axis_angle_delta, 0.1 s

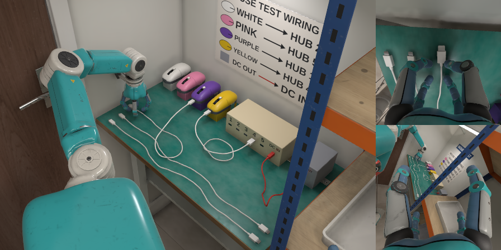R 339 -196 379, 20 97 -15, 97 -21 -9, 126, tips 0 -73 123, 72 0 123, 0 72 123, -72 0 123. L 275 731 18, -2 6 -100, 34 94 5, 35, tips 0 24 123, 24 0 123, 0 -24 123, -24 0 123. Base. Camera 31 -413 1011, 26 68 -68, 93 -37 0

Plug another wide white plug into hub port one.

right position: -0.1 0.1 0.0; rotation: -0.51 -0.86 -0.02 0.1
left position: -1.6 -0.3 -0.1; rotation: -0.84 -0.43 0.34 2.7; gripper: 3.5; thumb: 0.0 0.0 0.0; index: 0.0 0.0 0.0
base: 0.0 0.0 0.0
